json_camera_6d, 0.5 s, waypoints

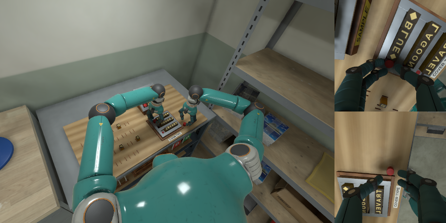R 113 55 966, -13 65 75, 71 59 -38, 31, tips 0 -25 145, 12 24 146, -12 23 146. L -76 51 951, -13 65 75, 85 46 -25, 18, tips 0 18 145, 12 -21 147, -12 -13 144. Base. Camera 1657, 14 -65 -75
{"right": {"position": [0.113, 0.055, 0.966], "rotation": [0.689, -0.484, 0.540, 0.713, 0.587, -0.383], "gripper": 0.031, "thumb": [0.000, -0.025, 0.145], "index": [0.012, 0.024, 0.146], "middle": [-0.012, 0.023, 0.146]}, "left": {"position": [-0.076, 0.051, 0.951], "rotation": [0.503, -0.606, 0.616, 0.854, 0.456, -0.249], "gripper": 0.018, "thumb": [0.000, 0.018, 0.145], "index": [0.012, -0.021, 0.147], "middle": [-0.012, -0.013, 0.144]}, "base": [0.000, 0.000, 0.000]}

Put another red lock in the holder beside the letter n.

{"right": {"position": [0.113, 0.054, 0.966], "rotation": [0.689, -0.484, 0.540, 0.713, 0.588, -0.382], "gripper": 0.031, "thumb": [0.000, -0.025, 0.145], "index": [0.012, 0.024, 0.146], "middle": [-0.012, 0.024, 0.146]}, "left": {"position": [-0.117, 0.026, 0.928], "rotation": [0.462, -0.628, 0.627, 0.878, 0.427, -0.219], "gripper": 0.031, "thumb": [0.000, 0.024, 0.145], "index": [0.012, -0.024, 0.147], "middle": [-0.012, -0.023, 0.146]}, "base": [0.000, 0.000, 0.000]}
